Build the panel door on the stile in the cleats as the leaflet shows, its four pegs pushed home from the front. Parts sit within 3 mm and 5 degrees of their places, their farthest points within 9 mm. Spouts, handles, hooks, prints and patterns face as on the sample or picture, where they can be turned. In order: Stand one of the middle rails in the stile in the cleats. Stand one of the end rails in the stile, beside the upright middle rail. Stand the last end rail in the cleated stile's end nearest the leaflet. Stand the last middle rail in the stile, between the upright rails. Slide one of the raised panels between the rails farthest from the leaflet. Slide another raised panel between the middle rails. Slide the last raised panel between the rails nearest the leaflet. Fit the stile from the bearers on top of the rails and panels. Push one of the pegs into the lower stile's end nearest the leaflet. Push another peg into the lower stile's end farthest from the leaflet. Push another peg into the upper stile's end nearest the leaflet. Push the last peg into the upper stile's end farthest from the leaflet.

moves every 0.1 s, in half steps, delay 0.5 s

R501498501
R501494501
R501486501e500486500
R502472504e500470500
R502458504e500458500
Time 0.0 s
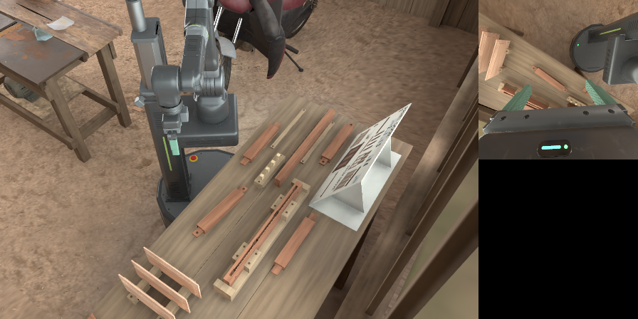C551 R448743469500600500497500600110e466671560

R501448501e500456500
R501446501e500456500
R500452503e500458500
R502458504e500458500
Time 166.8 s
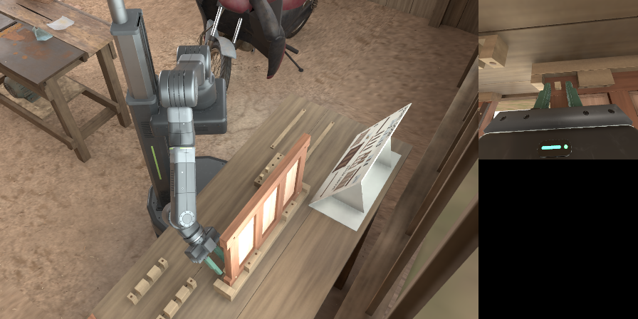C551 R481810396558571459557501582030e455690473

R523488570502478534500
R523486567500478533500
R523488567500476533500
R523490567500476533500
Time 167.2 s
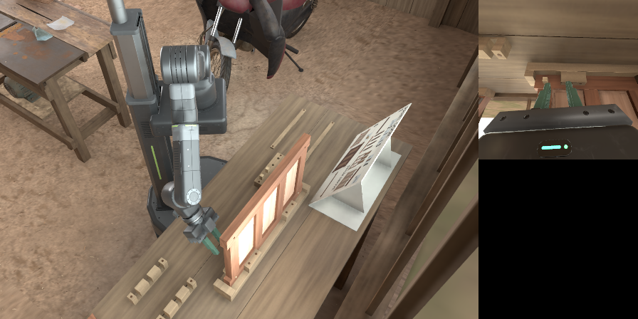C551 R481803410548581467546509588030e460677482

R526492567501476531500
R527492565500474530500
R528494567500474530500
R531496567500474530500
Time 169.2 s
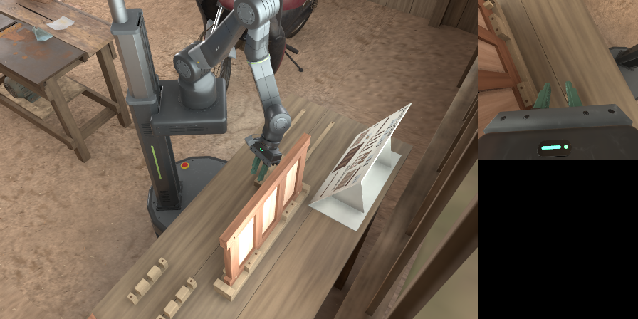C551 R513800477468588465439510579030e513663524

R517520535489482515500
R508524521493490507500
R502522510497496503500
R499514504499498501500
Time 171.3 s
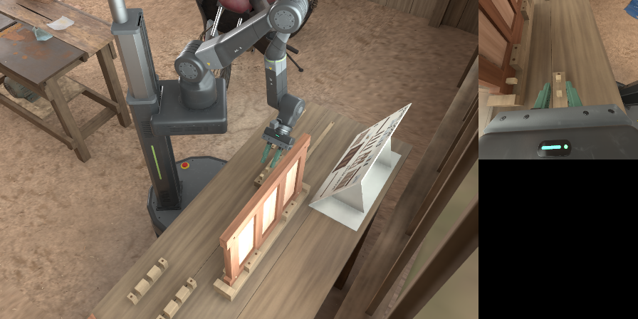C551 R521808494461571442418501557030e536678537

hold
R496500502
hold
hold
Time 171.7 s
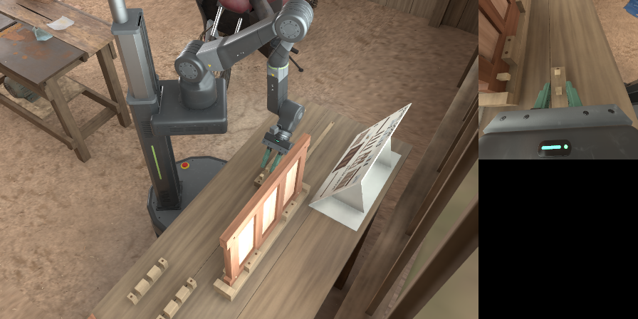C551 R522816494460571442418500557030e540684535

R499498501500500500470
hold
hold
hold
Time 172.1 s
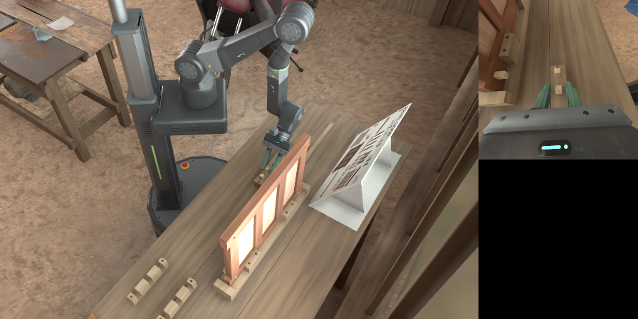C551 R521817494460571442418500557030e540685535

hold
hold
R499496501
R499478501
R499458501
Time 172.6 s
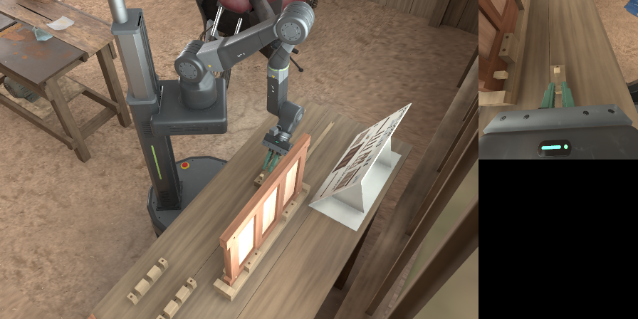C551 R521817494460571442418500557012e540685535

R497440500498500496500
R500434497495502493500
R502434491487502485500
R508438485479502478500
R508448485476502473500
R508456485476502470500
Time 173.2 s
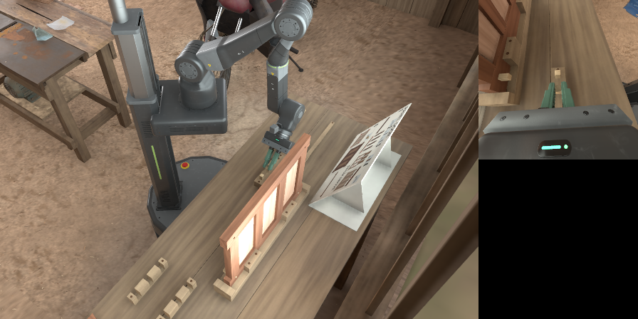C551 R522811494460571442418501557012e535677537

R506460487477500468500
R506460487477500468500
R505458488476502470500
R505456488476502470500
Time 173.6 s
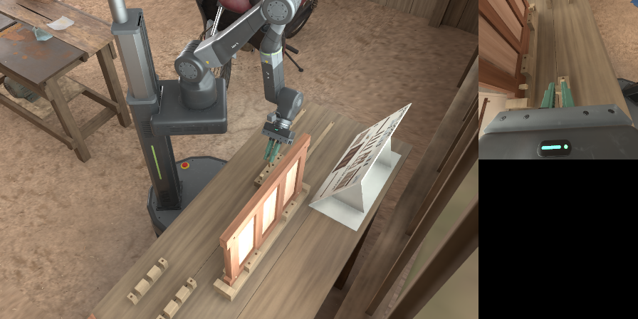C551 R523796492470569434421521557012e526667539

R505456486476500470500
R504456484475500471500
R505456486476500470500
R504456487477500471500
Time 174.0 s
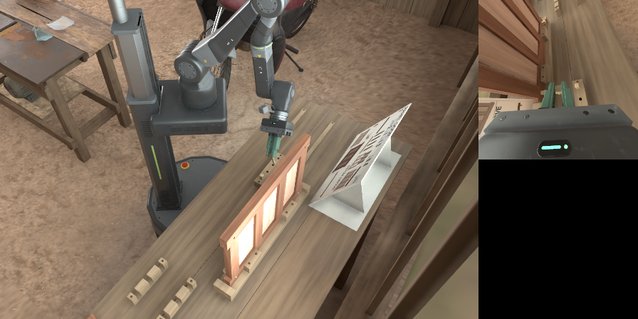C551 R525789489483563424428544553012e520662538

R504456487477498471500
R504458487477498468500
R504458487477498468500
R501458487477500468500
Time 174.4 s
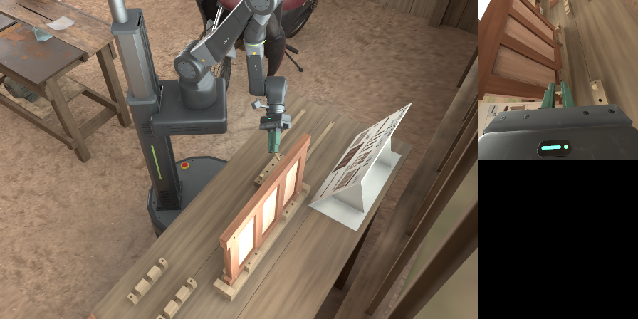C551 R526779486495550414440568543012e516660536

R499458489477500468500
R498458487479498470500
R498456487479498470500
R498456487479498470500
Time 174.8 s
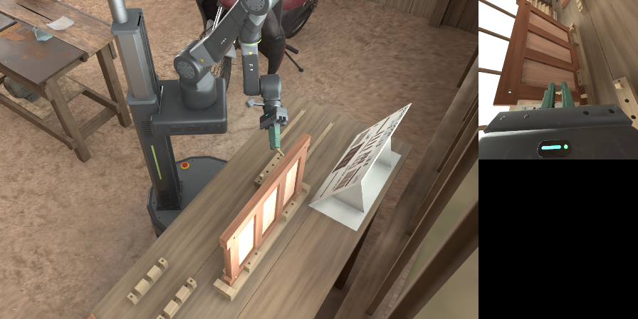C551 R527770483505536407458585530012e514659533

R504462487479498473500
R509468484482498475500
R513478485488498484500
R514486488494498492500
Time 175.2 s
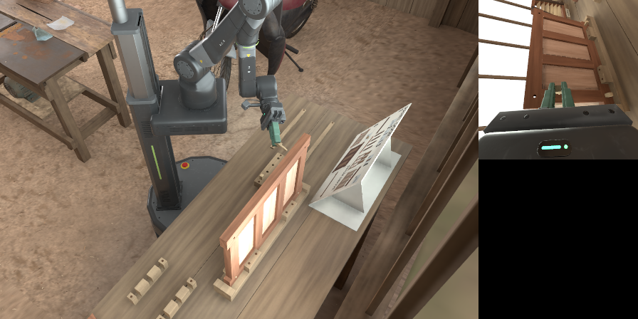C551 R527761480512519403479596516012e512660529

R511494491
R507498495499500499500
hold
hold
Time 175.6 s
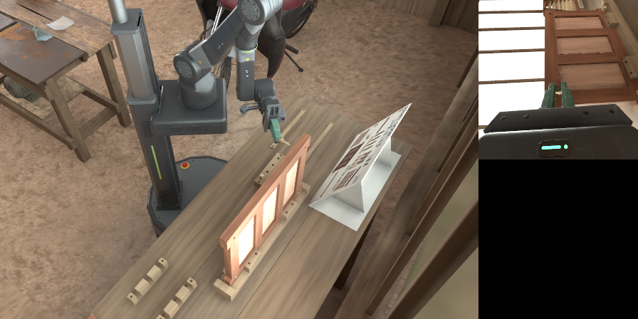C551 R529754476516502401498600502012e512662525

R499498501
hold
R500498503
R507496504500498500500
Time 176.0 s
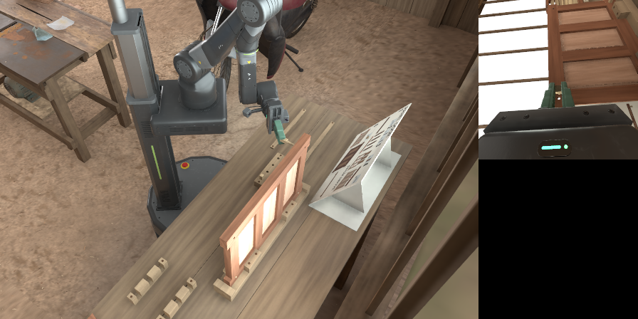C551 R531753474516500401500600500012e513663524

R516494504
R518494501
R517496496
R518498492503500503500
R521496489503500506500
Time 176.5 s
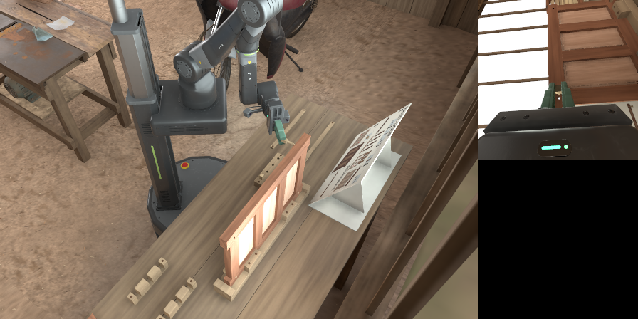C551 R532752474517500401500600500012e512662525

R523496486505500507500
R525498485505498507500
R525498485
R526500483501498501500
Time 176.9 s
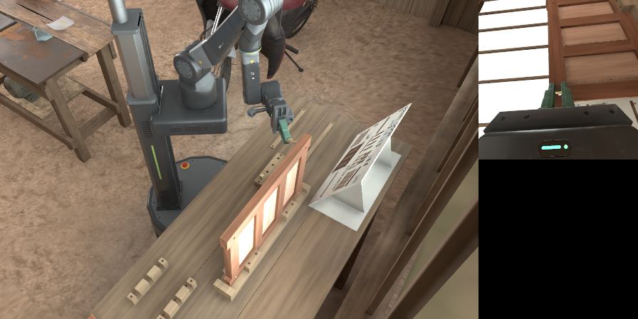C551 R536752473517501401499600501012e513662527

R529502480
R530502479500496500500
R527502479
R527502479
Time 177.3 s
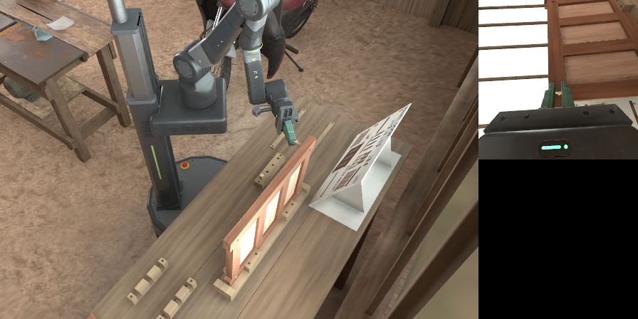C551 R539751471516505401495600504012e511660528

R529502480500496500500
R527502479501496501500
R523502483
R519502485
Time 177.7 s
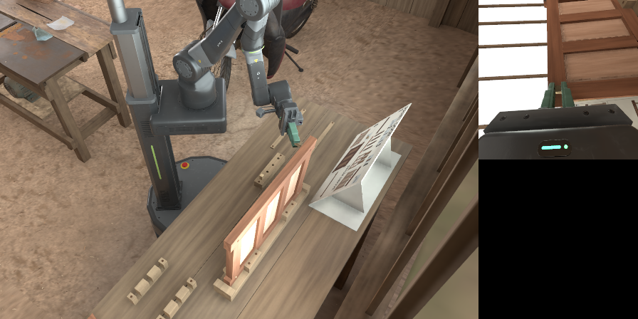C551 R542751469516505401494600504012e512660528

R510502492497496497500
R499500501497498494500
R492500506497498494500
R485500511495500493500
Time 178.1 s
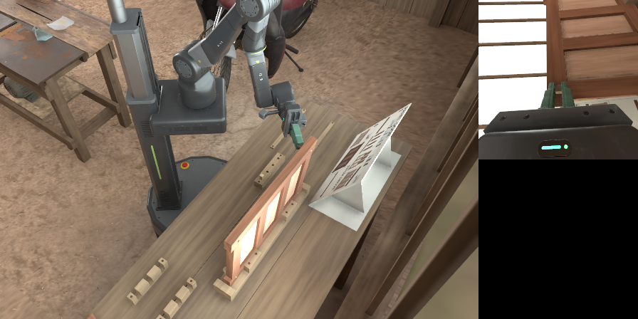C551 R544752467516506401493600505012e512661528

R484500512495500493500
R484500512497498494500
R488500510
R490500508499500499500
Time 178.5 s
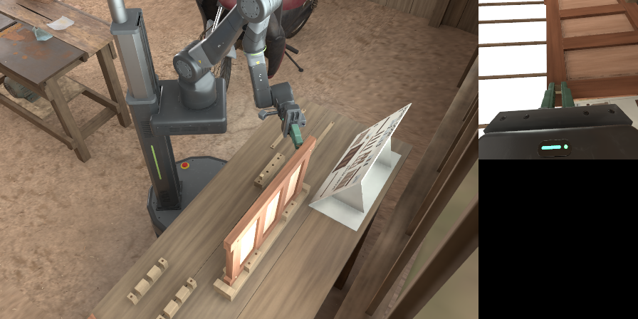C551 R543752468517504402496600503012e513661527

hold
hold
hold
R497498503500500500518
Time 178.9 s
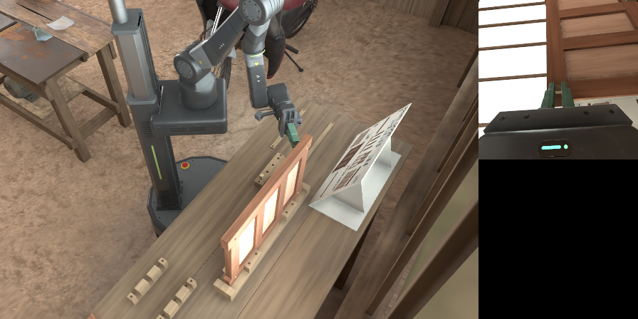C551 R541752470518501402500600501012e513662526

hold
hold
hold
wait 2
R496500513
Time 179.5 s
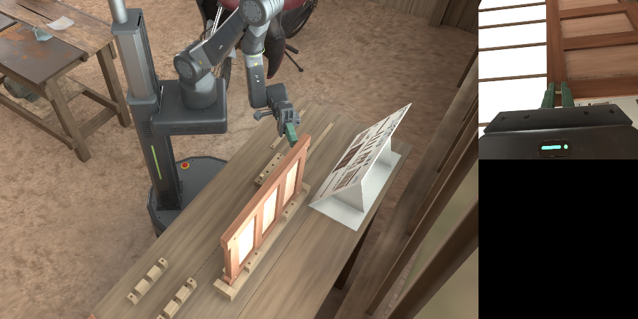C551 R540752470518500402500600500012e513663525

R492500536
R488504554502502504500
R484510562506502511500
R481522550512502519500
R481534529517502526500
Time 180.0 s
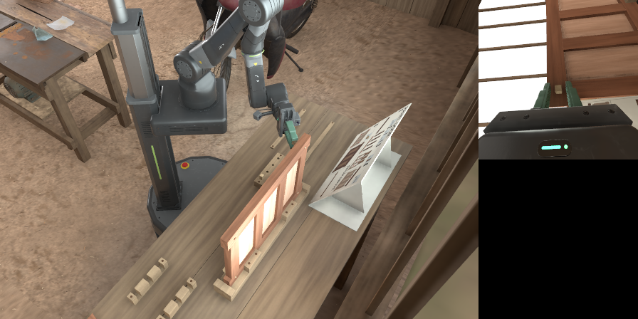C551 R540752470518500402500600500030e514662526

R485540511520504529500
R485540502521504530500
R486540501521502530500
R485540502521500530500
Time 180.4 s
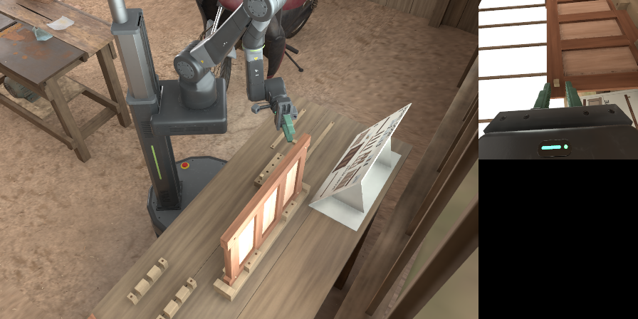C551 R537754481517504402494600503030e517661534

R485540505521500530500
R482538505520502532500
R482538505520502532500
R482540505521502530500
